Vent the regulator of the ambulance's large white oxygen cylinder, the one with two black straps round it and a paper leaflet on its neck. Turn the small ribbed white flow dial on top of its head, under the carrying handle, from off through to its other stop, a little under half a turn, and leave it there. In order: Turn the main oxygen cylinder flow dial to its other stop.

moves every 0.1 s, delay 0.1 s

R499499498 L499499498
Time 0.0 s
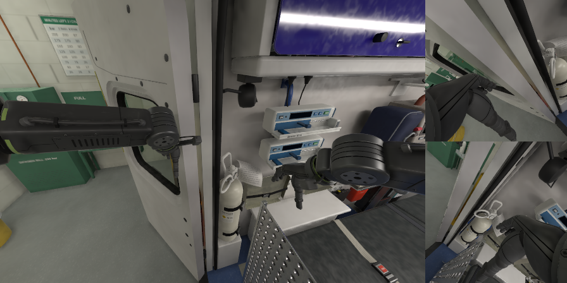C529 R553582322500600500475500597081t513490603i518589604m503590605r489590602l476588586e620532254 L470575345500600500525500403081t513510603i518411604m503410605r489410602l476412586e416519275

Rm500499500
Ri498500500m500484499r500491501l500498501
Ri496500500m500463488r500464495l502480506
Ri496500500m501452468r502446473l505455497
Ri497500500m502463463r502455456l506448474
Rm502483472l504465460
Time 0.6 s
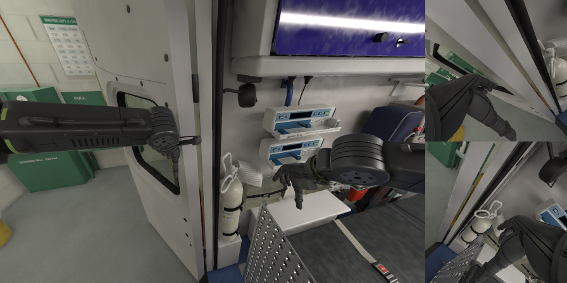C529 R553582322500600500475500597065t513490603i514589604m504546586r490544589l479556590e620532254 L470575345500600500525500403081t513510603i518411604m503410605r489410602l476412586e416519275

hold
Rm500498494l500499486
Rm500500496r500501495l500501495
R501504503503497499500t500506501i500495501
R504510509506492497500t500511501i500489501
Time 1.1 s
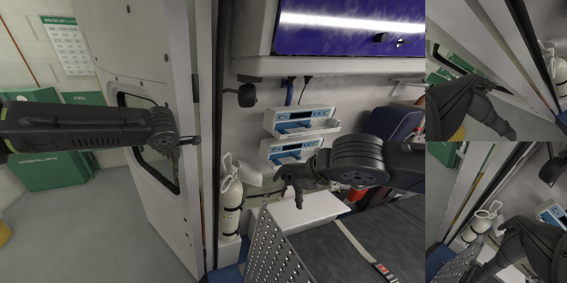C529 R553582322500600500475500597061t513489603i513589604m505536564r491534557l482532551e620532254 L470575345500600500525500403081t513510603i518411604m503410605r489410602l476412586e416519275

R507519518510488495500t500512501i500488501m500500499
R509526526511486494500t500513500i500487500
R509530532512486494500t500512500i500487500
R507531536512486494500t500513500i500488500
R504531538513485494500t500508500i500493500 L499500499
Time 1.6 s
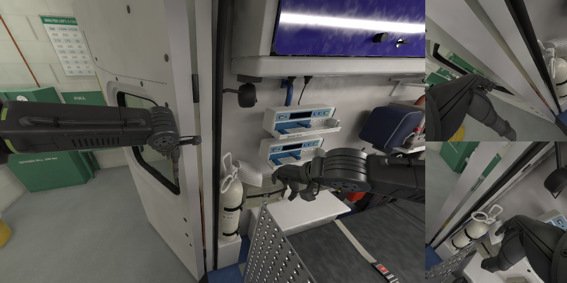C529 R556591332506599514458490590033t513508604i513569605m505537562r491534555l482533550e621536257 L470575345500600500525500403081t513510603i518411604m503410605r489410602l476412586e416519275

R501530540513485494500t501521496i501480496m500500498r500500498l501500498
R498530541513485494500t500502500i500499500m500499500r500499500l501500500
R496529543512486494500t500505499i500494499m500499500
R493528545512486494500t499492502i499508502m500500501r500500501l500500501
R490526546513486494500i499505501
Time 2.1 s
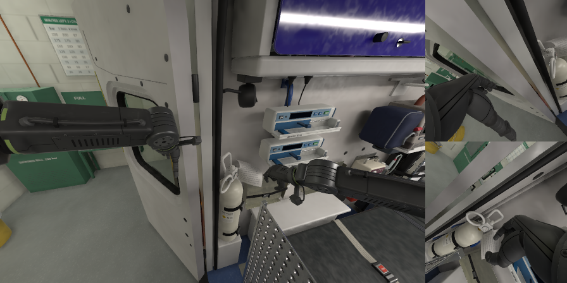C529 R557603350509594532439480577015t513520604i513558604m505536562r491533555l482533550e622553267 L470575345500600500525500403081t513510603i518411604m503410605r489410602l476412586e416519275

R486525548513485494500t500496501
R483525550513485494500i500502500
R480524551513485494500
R477523553513486495500
R474521554513486495500
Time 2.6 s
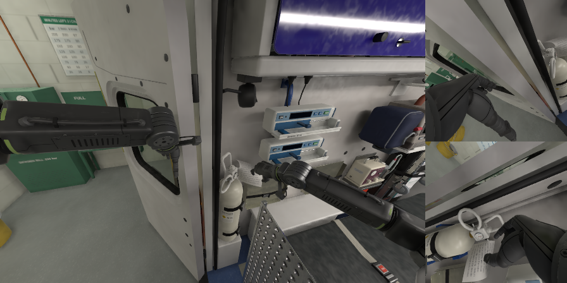C529 R551614372508587549422474557022t513515605i513563605m505537562r491534555l482533550e615581279 L470575345500600500525500403081t513510603i518411604m503410605r489410602l476412586e416519275

R471520556513485494500
R470518554513485494500
R471515550513485494500
R474512542513486494500
R479509534513486494500
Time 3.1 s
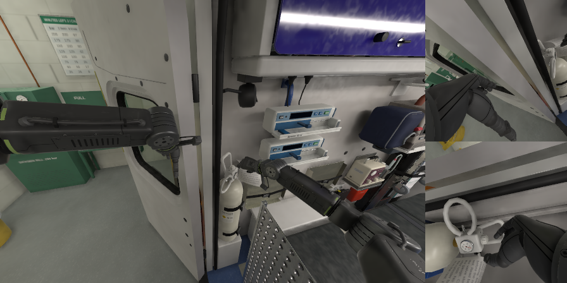C529 R540622395502577564410473535022t513515605i513563605m505537562r491534555l482533550e598594294 L470575345500600500525500403081t513510603i518411604m503410605r489410602l476412586e416519275

R485505522510489496500
R491502511507493498500
R496499503
hold
hold
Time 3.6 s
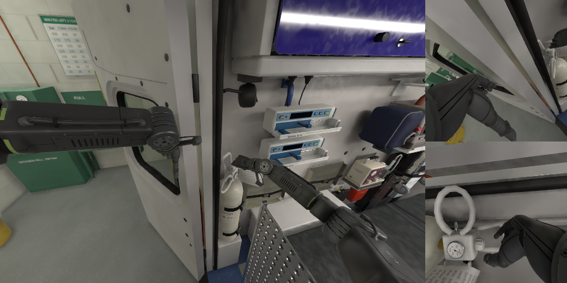C529 R535624403497569572406474520022t513515605i513563605m505537562r491534555l482533550e589596300 L470575345500600500525500403081t513510603i518411604m503410605r489410602l476412586e416519275

hold
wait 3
R499498497
hold
hold
hold
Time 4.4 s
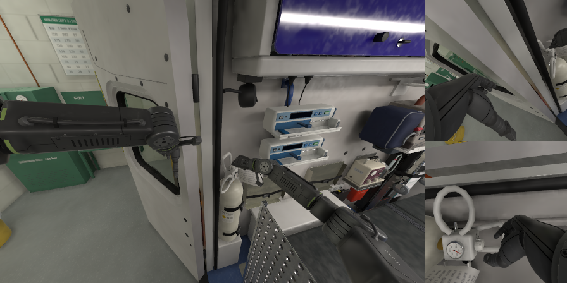C529 R535624403497569573406474520022t513515605i513563605m505537562r491534555l482533550e589596300 L470575345500600500525500403081t513510603i518411604m503410605r489410602l476412586e416519275

R498500499500499499500
R496505501503495497500
R494510504507490496500
R493515508511486495500
R492517511513484494500
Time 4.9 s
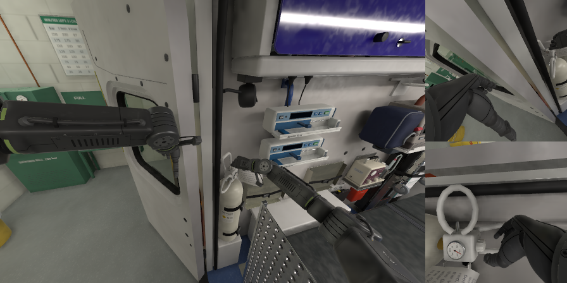C529 R534626404494566575404476513022t513515605i513563605m505537562r491534555l482533550e587597301 L470575345500600500525500403081t513510603i518411604m503410605r489410602l476412586e416519275

R492518512513484494500
R493516512513483493500
R494512511513484494500
R495508509512486495500
R496506505508491496500
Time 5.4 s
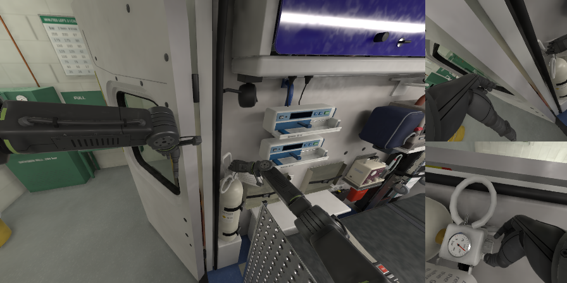C529 R531632410480553583402485486022t513515605i513563605m505537562r491534555l482533550e574601305 L470575345500600500525500403081t513510603i518411604m503410605r489410602l476412586e416519275

R497503503
R498501501
hold
hold
Rt500504500i500497500
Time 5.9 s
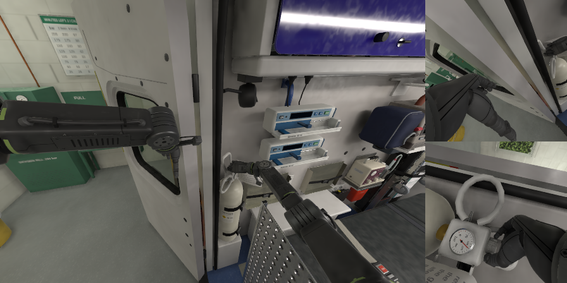C529 R530634412476549584403488479022t513515605i513563605m505537562r491534555l482533550e568598309 L470575345500600500525500403081t513510603i518411604m503410605r489410602l476412586e416519275

Rt500506500i500492500
Rt500506500i500490500
Rt500501500i500495500
Rt500503499
Rt501514497i502489497m500500499r500500499l500500499
Rt502525492i503479492m500500497r500500497l500500498
Rt503531488i505472487l501500498
R499498498499501500500m500500497l501500498
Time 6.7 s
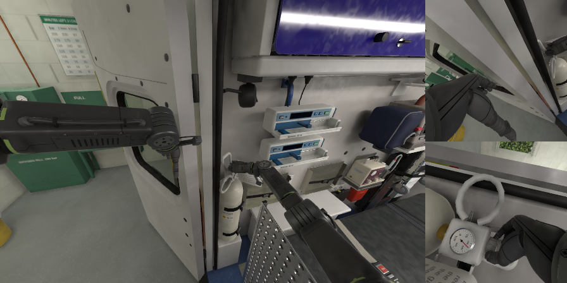C529 R530634412476549584403488480014t513520605i513556605m505537561r492534555l482533549e568598309 L470575345500600500525500403081t513510603i518411604m503410605r489410602l476412586e416519275

R498497498495505499500t504530488i505473488m500500497r500500498l501501498
R497496499489510499500r500500498
R497496499485514498500m500500497r500500498l500500498
R497495500483516499500
R497496500483517500500t504530488m500500497r500500498l500500498
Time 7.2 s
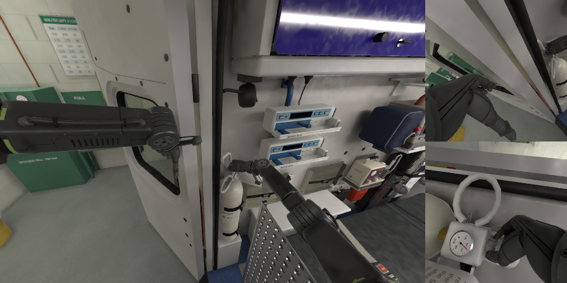C529 R530634412484558580401488490012t512521604i513555605m505537557r492534551l482534546e570598308 L470575345500600500525500403081t513510603i518411604m503410605r489410602l476412586e416519275

R497496500483517501500
R497496500483517502500e499483509
R498496501483517502500m500501498r500501498l500501498
R498496501483517503500
R498496501483518504500
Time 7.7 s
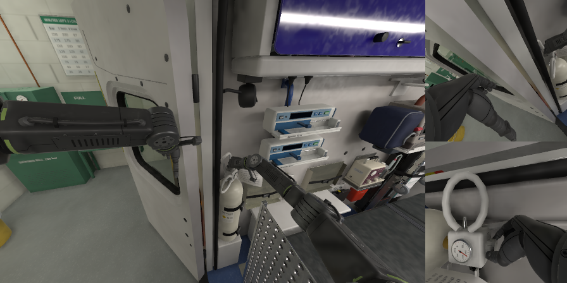C529 R530634412501576565402487516012t512521604i514555605m505537554r492534549l482534544e572593311 L470576345500600500525500403081t513510603i518411604m503410605r489410602l476412586e416519275

R498496501484518505500t505529489i504474489r500501499
R499497501485519506500
R499497501486519507500
R499497500487520507500t504528490i504476490r500501499
R500497500488520507500t504527490i504477490
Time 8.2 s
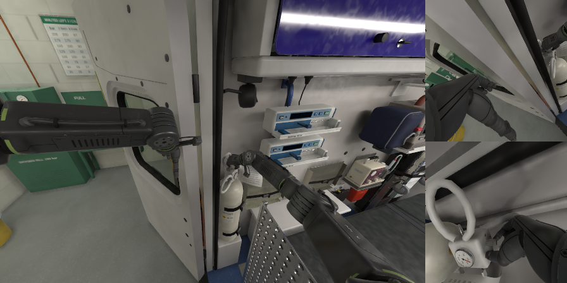C529 R530634413510589545411488544013t512521605i513555605m505538552r492535547l482535543e569588314 L470576345500600500525500403081t513510603i518411604m503410605r489410602l476412586e416519275

R500498500489520508500t504526491i503477491
R499498500490520508500t504524491l500501500
R499498499490521509500t505529488i496474487
R499498498491521509500t508530487i492476487
R499498498492521510500t511530487
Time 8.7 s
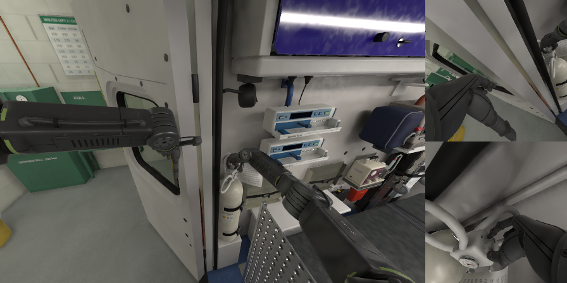C529 R530633413509596527429487569009t509523604i525550605m505538552r492536547l482535543e565586315 L470576344500600500525500403081t513510603i518411604m503410605r489410602l476412586e416519274

R501497500493521510500t512530487i499475487
R502497501493521511500t511528488i501475488
R503497500494520511500t511527489i501476489
R503498499495520512500t508525490i502477490
R502498498496520513500t504523491i502477490
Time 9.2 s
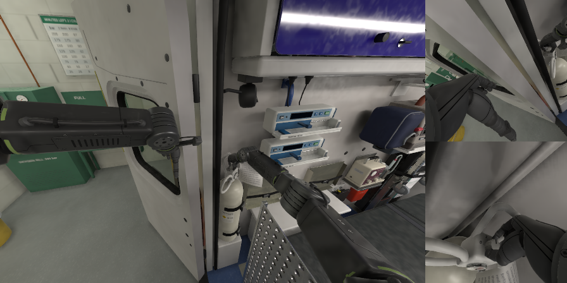C529 R530633413501599514455488588011t516523604i515555605m505538552r492536547l482536543e564585316 L470576344500600500525500403081t513510603i518411604m503410605r489410602l476412586e417519274

R501498498496520513500t502524491i501475489
R502497497497520514500t501525490i503473488
R503497497498520514500t499523491i505474489
R503497496499520514500t498523491i505475489e507505498
R503497496499520514500t498522492i504475490e507504497
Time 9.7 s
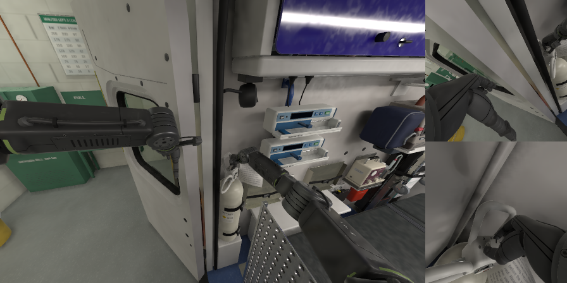C529 R530634413486598510484488598009t520525604i513555605m505538552r492536547l482536543e566587314 L470576344500600500525500403081t513510603i518411604m503410605r489410602l476412586e417519274

R503497496500520514500e507505497
R503498496501520514500t499521492i504476490
R503498496502520514500t500522492i502473488
R503498496503520514500t501524491i502472487
R504499495504520514500t502523491i504474488
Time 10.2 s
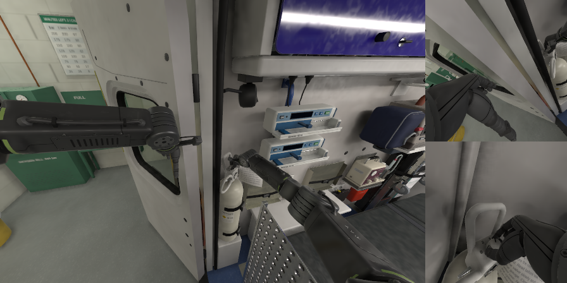C529 R530633413470594517515487598010t515525604i513556606m505538552r492536547l481536543e570589312 L470575344500600500525500403081t513510603i518411604m503410605r489410602l476412586e417518274

R504498494505520514500t501521492i505476490
R504499494506519514500t500519493i504478491
R504499494506519514500t499517494i504478492
R503499493507519514500i504479492
R503499493508519513500t499516495
